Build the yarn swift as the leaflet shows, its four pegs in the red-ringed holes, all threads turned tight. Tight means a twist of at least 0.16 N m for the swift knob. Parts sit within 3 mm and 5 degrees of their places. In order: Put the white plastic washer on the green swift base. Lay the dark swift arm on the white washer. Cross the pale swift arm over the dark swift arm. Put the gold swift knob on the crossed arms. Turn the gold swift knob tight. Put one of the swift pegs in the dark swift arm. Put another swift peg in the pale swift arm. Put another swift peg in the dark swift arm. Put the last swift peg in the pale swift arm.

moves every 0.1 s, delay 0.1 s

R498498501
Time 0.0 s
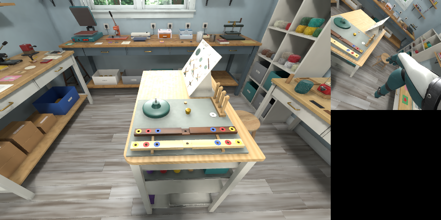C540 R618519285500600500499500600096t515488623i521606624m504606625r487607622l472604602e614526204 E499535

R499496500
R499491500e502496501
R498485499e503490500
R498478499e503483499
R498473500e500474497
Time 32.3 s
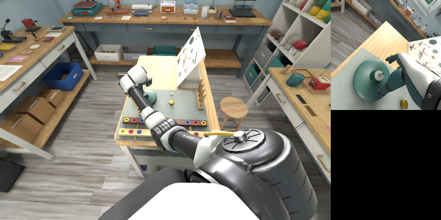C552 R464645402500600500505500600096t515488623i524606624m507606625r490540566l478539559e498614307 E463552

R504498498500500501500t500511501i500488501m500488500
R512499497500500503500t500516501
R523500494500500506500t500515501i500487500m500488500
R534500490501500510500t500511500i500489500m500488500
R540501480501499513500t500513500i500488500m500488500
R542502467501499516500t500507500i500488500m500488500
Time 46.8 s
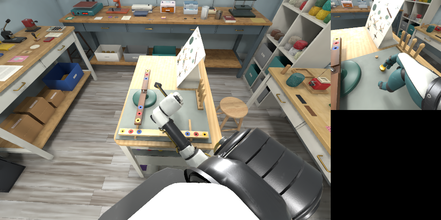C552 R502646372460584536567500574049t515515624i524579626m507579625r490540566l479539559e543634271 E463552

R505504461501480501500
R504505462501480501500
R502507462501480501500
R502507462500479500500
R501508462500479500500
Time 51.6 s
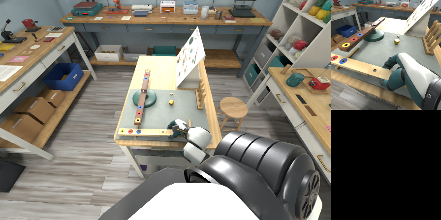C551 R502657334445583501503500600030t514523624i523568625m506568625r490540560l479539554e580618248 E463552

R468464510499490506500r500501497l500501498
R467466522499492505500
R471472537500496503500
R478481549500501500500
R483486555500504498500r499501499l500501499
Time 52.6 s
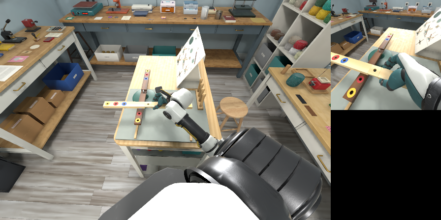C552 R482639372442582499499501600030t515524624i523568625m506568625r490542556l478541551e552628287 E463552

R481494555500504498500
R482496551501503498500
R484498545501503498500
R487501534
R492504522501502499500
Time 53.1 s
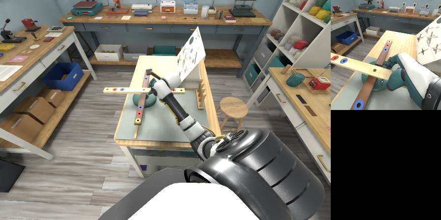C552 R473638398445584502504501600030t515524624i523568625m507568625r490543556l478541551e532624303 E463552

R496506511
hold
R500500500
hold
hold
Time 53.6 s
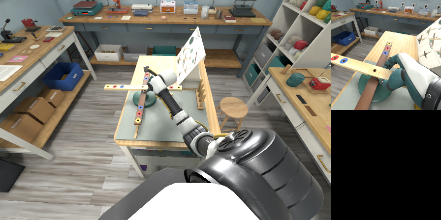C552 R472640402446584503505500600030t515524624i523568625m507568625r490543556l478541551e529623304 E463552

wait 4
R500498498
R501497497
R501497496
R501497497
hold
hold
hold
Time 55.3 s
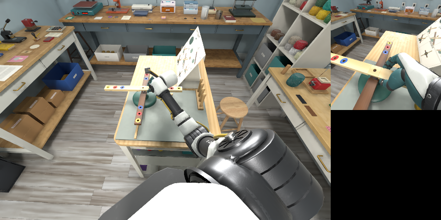C552 R472642401444583502504500600030t515524624i523568625m507568625r490543556l478541551e531624303 E463552

R499503499
R500504499
R500504498
R500504498
R500504498
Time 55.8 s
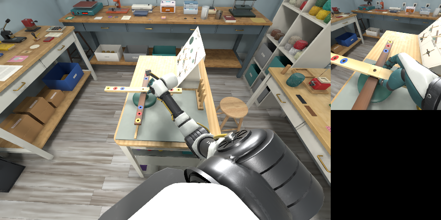C552 R472645401443582503504499600030t515524624i523568625m507568625r490543556l478541551e531624303 E463552

R500504499
R500503499
R500503499
R500503498
R500504498
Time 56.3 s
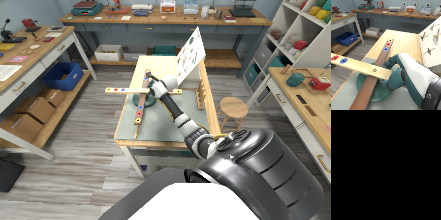C552 R472648401443582503504499600030t515524624i523568625m507568625r490543556l478541551e531624302 E463552

R500504498
R500504498
R500505498500499500500
R499503499
hold
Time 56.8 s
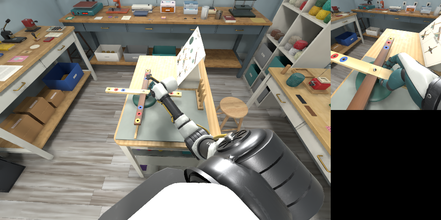C552 R472650401443582502503499600030t515524624i523568625m507568625r490543556l478541551e531625302 E463552

hold
hold
Rt503538485i499481494
Rt501519495i500490498m499491497
Rt500499500i499500500m500500501
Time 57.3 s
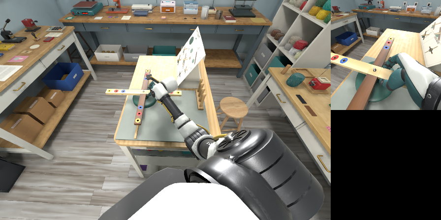C552 R472650401443582502503499600030t515523624i524568625m507568625r490543556l478541551e531625302 E463552

R500498498t500498500i499502500m500502500
Rt500496500i499504500m500504500
Rt500491500i500510500m500510499r500498502l500499502
Ri500510500m500510500r500499503l500499503
Rt500495500i501505500m500506500r500498506l501497504
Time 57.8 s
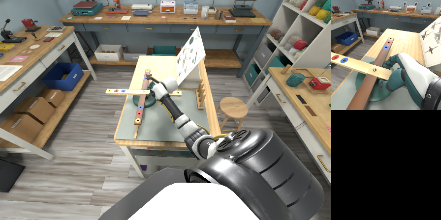C552 R472650401443582502503499600050t515514624i523579626m506579625r490542558l478540553e531625302 E463552

Rt499500500m500501500r500499504l501499505
R500494499t500502500r500497504l500500504
R500488499r500498503l500500503
R502482497502498498500r500499503l500500502
R505480494504495495500l500500502
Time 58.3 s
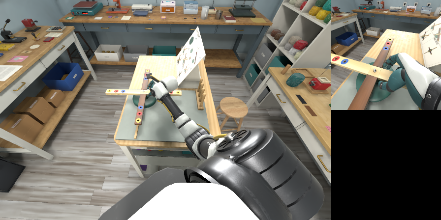C552 R472647401444583502502499600049t515515624i524579626m506579625r490539564l478539558e531624302 E463552

R508483491506492491500
R510486490507489489500r500501501l501500501
R512490489508488488500r500501501
R513493488509487488500
R513495487509487488500r500500501
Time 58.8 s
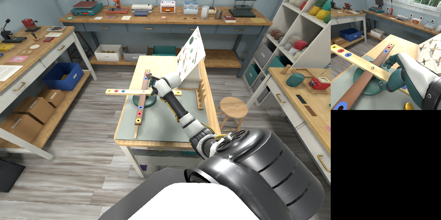C552 R478642397458591504484488598049t515515624i524578626m506579625r490540566l479539560e537625301 E463552

R513496487509487488500
R513497488509487487500
R513498487509487487500
R513498488509487487500
R513500487509487488500
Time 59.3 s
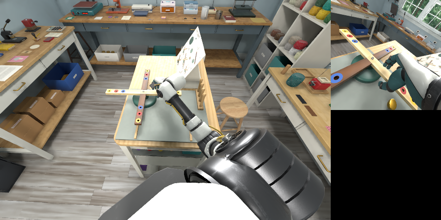C552 R486641391479597513457479588049t515515624i524578626m506579625r490540566l479539560e545625298 E463552

R513500487509487488500
R514501487509487487500
R514502488509487487500
R513503488509487487500
R513504488509487488500
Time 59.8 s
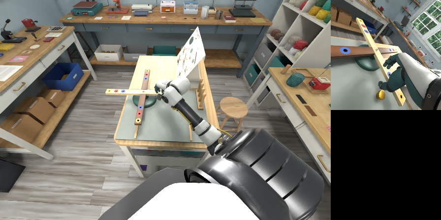C552 R493643386494597524437478574049t515515624i524578626m506579625r490540566l479539560e554625294 E463552

R513504488509487488500
R512504488509487487500
R512504488509488487500
R512504489509488487500
R512505489509487488500
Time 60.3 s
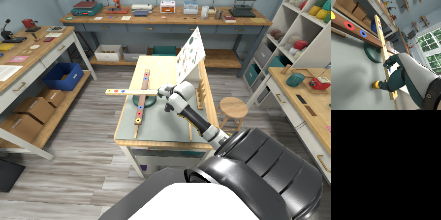C552 R500645382508592538419484556049t515515624i524578626m506579625r490540566l479539560e563623289 E463552

R511505489509487488500
R512505489509488488500
R511505490508488488500
R510505491507489489500
R508504493506491491500
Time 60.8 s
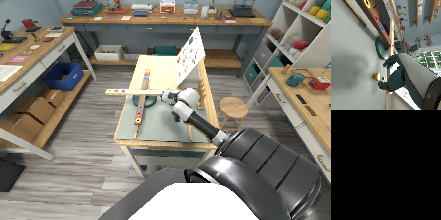C552 R506648378516583553407495536049t515515624i524578626m506579625r490540566l479539560e571621285 E463552

R506503494505493493500
R504501496504495495500
hold
R499499499
hold
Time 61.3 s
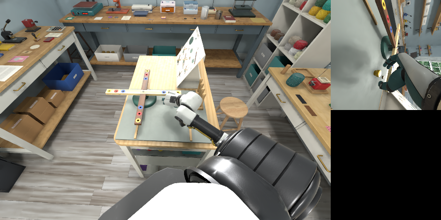C552 R508649376517579559404500529049t515515624i524578626m506579625r490540566l479539560e574619283 E463552

hold
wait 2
R499499501
R498500501
hold
hold
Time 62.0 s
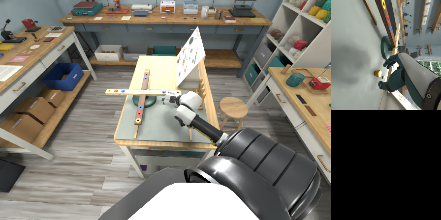C552 R508649376517579559404500529049t515515624i524578626m506579625r490540566l479539560e573620283 E463552

hold
B501501499
B506506493
B516515482
B527525469
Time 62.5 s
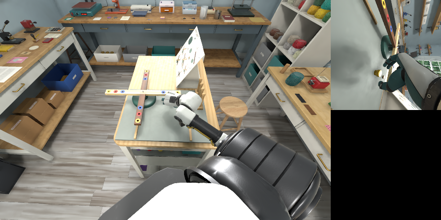C551 R506649377517579559404499529049t515515624i524578626m506579625r490540566l479539560e571620284 E463552

B536532459
R493499501 B542538453
B546540450
B545539451
B541536454
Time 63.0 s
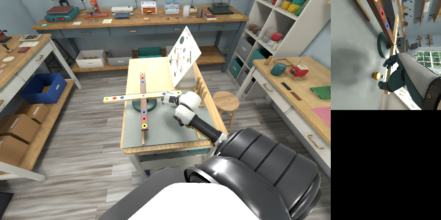C551 R508649377518579559404500529049t515515624i524578626m506579625r490540566l479539560e574620284 E463552

B534530461
B525522471
B514513484
hold
hold
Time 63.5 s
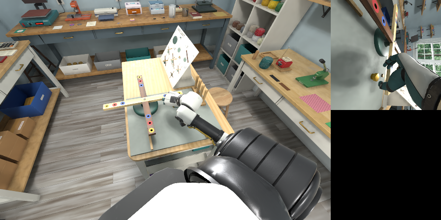C552 R509649376518579559404500529049t515515624i524578626m506579625r490540566l479539560e577619283 E463552

hold
hold
hold
hold
hold
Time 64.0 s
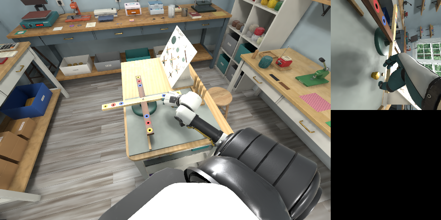C552 R508649376517579559404500529049t515515624i524578626m506579625r490540566l479539560e573620283 E463552

hold
hold
hold
hold
R499504503
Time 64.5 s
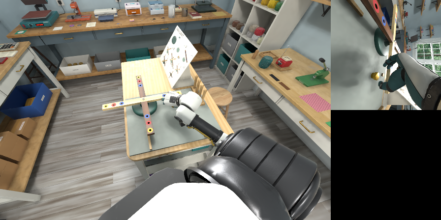C552 R508649377517579559404500529049t515515624i524578626m506579625r490540566l479539560e573620283 E463552

R499511508
R501519514
R502523518
R503521517
R502516512
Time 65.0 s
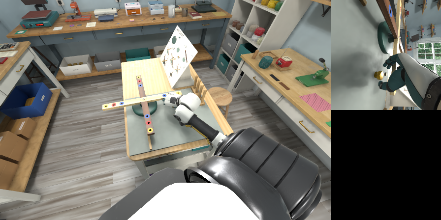C552 R509658383517579559404500529049t515515624i524578626m506579625r490540566l479539560e568622284 E463552

R501509507
hold
hold
hold
hold
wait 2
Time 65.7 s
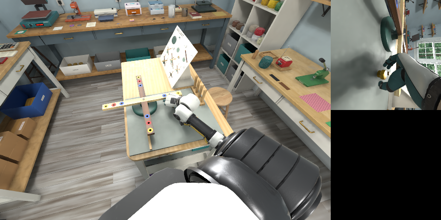C552 R510661385517579559404500529048t515515624i524578626m506579625r490540566l479539560e567623284 E463552

Rt500505500i500494500m500495500
hold
Ri500494500m500495500
Rt500504500i500494500m500495500
Rt500504500i500494500m500495500
R499499500t500504500i500494500m500495500
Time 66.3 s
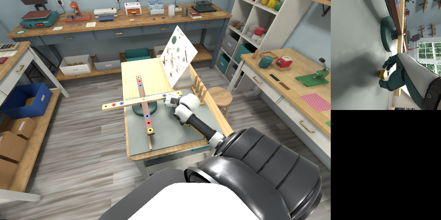C552 R510661385517579559404500529032t515522624i524568626m506570625r490540566l479539560e567623284 E463552

Rt500504500i500494500m500495500
Rt500504500i500494500m500495500
Rt500499500i500499500m500495500
Rm500495500
Rm500497500
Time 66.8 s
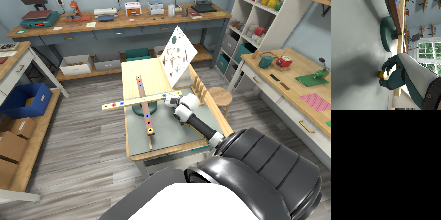C552 R510661385517579559404500529028t515521625i524565626m506564626r490540566l479539560e567623284 E463552

Rt501509499i499494499m500498499r500500499
Rt501515497i499491498m500497498r500500497l500500497
Rt501512498i499493498m500498498
R499497498t501512497m500497498r500500497
R498493495i499493498m500496498r500500497l501501497
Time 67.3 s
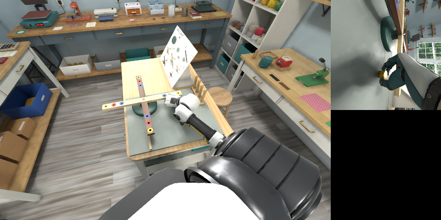C552 R510661385517579559404500529026t515524624i524564626m507564625r490540563l479539557e567623284 E463552

R496486490
R492478485500499500500t501512498i499492498r500500497
R484473483500496499500m499495499r500500497l500500498
R473471484500491499500t501514497i499491497m499494498l500500498
R463471489500487500500t502515497r500501497l500500498
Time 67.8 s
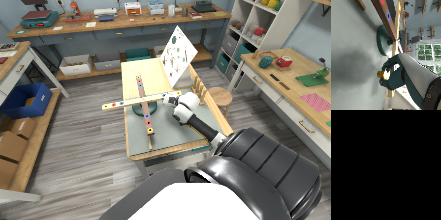C552 R502650378513579560402500521025t515524624i524564626m506564625r490540559l479540553e567623284 E463552

R457471496500484500500t502516496i498490497l500501498
R454472503500483500500
R452473508500483500500r499501499
R452475511500483500500
R452479512499484500500
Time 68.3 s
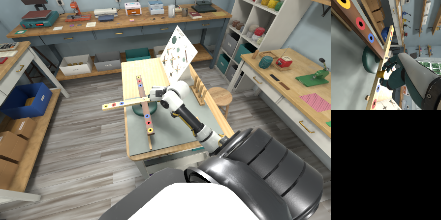C552 R480638381496579562400501494025t515524624i524564626m506564625r490541557l479541552e548627293 E463552

R455484512500485500500r500502499l500501499
R460490511500488500500
R469496508500491500500
R480502505500494500500
R489504502
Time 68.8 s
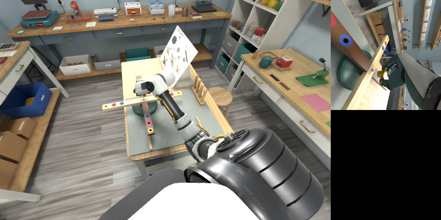C552 R465636385487579560403501478025t515524624i524564626m506564625r490543556l478542551e529625300 E463552

R496503500500499501500
hold
hold
hold
hold
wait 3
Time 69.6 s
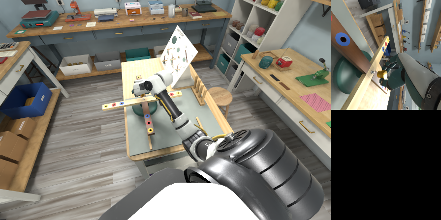C552 R463637386486579560403500477025t515524624i524564626m506564625r490543556l478542551e528625300 E463552

Rt501515496
R501497498
hold
hold
R500498498
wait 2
R500499498
R500500496
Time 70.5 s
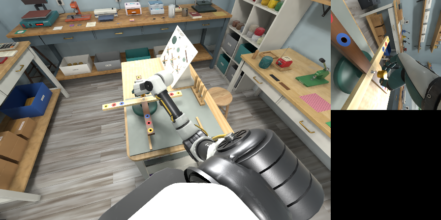C552 R464637385486579560403500477025t515524624i524564626m506564625r490543556l478542551e529626300 E463552

R501501495
R501501495
R501502495
R501503495
R500503495
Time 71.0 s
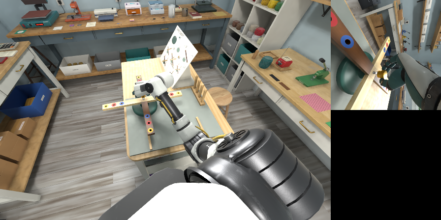C552 R464639384486579560403500477025t515524624i524564626m506564625r490543556l478542551e530627299 E463552

R500503496
R500503497
R500503498
R500503498
R500503498
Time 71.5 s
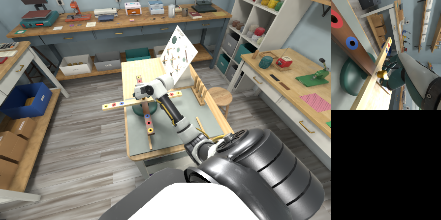C552 R465641383486579560403500477025t515524624i524564626m506564625r490543556l478542551e531627297 E463552

R500503498
hold
R500497498
hold
hold
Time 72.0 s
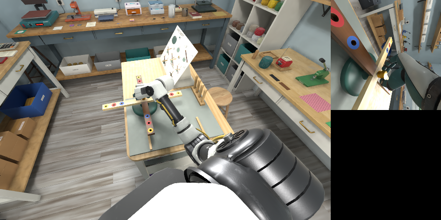C552 R465642383486579560403500477025t514524624i523563626m506564625r490543556l478542551e531627297 E463552

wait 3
R500498497t501511498i499493498m500496498
Rt500503500i500498500m500499500
Rt500499500i500501500m500501500
Rt500497500i500504500m500504500
Rt500495500i500507500m500507500
Rt501494500i500510500m500509500r500499502l500499501
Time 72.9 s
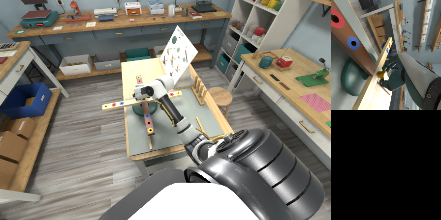C552 R465642383486579560403500477032t514521624i524567626m506568625r490543556l478542551e531627297 E463552

Rt501498500i500507500m500506500r500498506l501498505
Rt501501500r500498505l500498504
R499498500500499499500r500497505l501498506
R499498500497497498500r500498503
R499498500494495497500r500499503l501499504
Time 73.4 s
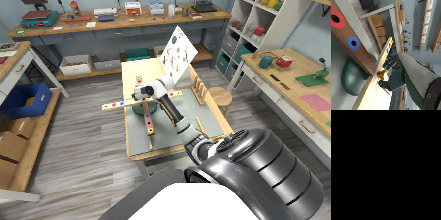C552 R464642383486580559403501475040t515519625i524574626m506574625r490539563l479539557e530627298 E463552

R500498501491492495500l500500502
R500497502488490493500r500500502
R500497503486489492500r500501501l500500501
R499497502485488492500r500501501
R499497502485488492500r500501501
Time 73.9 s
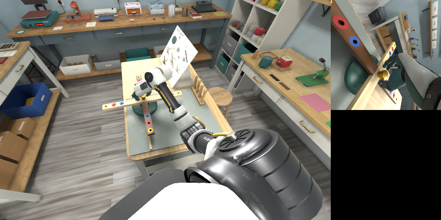C552 R464642384487592537410505457039t515519625i524574626m506574625r490540565l479539560e525619310 E463552

R500497502485488492500
R500497502484488492500
R499498501485488492500
R499497501486488493500
R499498501487489493500
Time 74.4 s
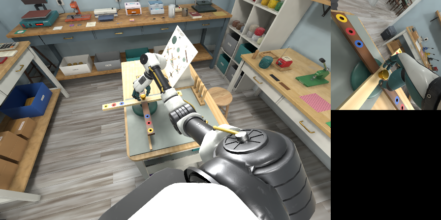C552 R465642384494599513420503441039t515520625i524574626m506574625r490540566l479539560e512605322 E463552

R499498501489491494500
R499498499492493495500
R500498498496496497500
hold
hold
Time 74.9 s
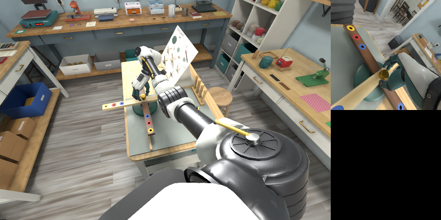C552 R465642384500600500426500433039t515519625i524574626m506574625r490540566l479539560e504592328 E463552

hold
hold
Rt500508500i500491500m500493500
R500498499t500513500i500487500m500488500
R500498499499501500500t500512500i500487500m500488500
R500498499499503500500t500499500m500495500
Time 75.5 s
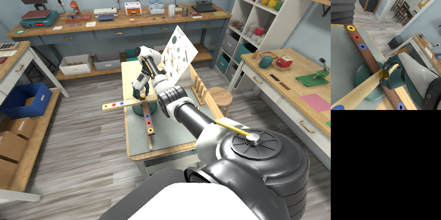C552 R465642384500600500426500433026t515525626i524565627m506566626r490540566l479539560e504592328 E463552

R500499499500513500500t500507498i499496498m500498498
R501499499501525500500t501515496i499493497m500495497r500500498l500501498
R501499499501533500500t502524493i498490496m500493496r500500497l501500497
R501498498500539500500t502523493i498489496m500491496
R500498498500548500500i498488496r500500497l501501497
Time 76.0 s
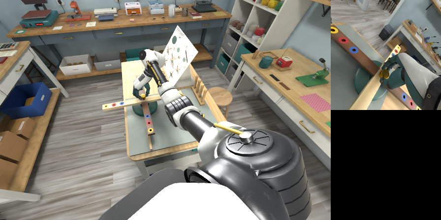C552 R465642384501600500405501468024t514527624i524565626m506566625r490540563l479539557e514605322 E463552

R500498498500555500500t503521494r500500497l501500497
R499498498500560501500m500490496
R499498498500562501500t504520494r500500497l500500498
R500498498500562500500
R500498498500562499500t505521494r500501497l500500498
